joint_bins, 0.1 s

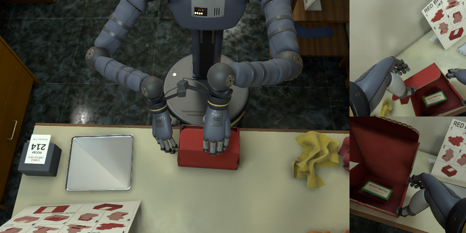R joints 55 38 -54 108 45 -73 69, 578 -90 89, 1 40 -92, 100 -7 -2, 80, tips 19 0 124, 23 95 126, 4 94 125, -13 95 121, -27 94 107. L joints 84 9 -53 76 43 -99 49, 644 18 261, -1 -4 -100, -100 2 1, 50, tips 15 -14 124, 21 -79 126, 4 -79 125, -12 -80 122, -27 -82 109. Torso joints 614. Base. Camera 1015 6 1218, -42 -9 -90, -7 100 -7

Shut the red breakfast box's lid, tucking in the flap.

129 128 128 128 129 127 128 210 128 128 128 128 128 128 128 128 128 128 128 128 128 128 128 131 129 116 127 138 129 133 132 128 128 128 128 128 128 128 128 128 128 128 128 128 128 128 126 128 128 128
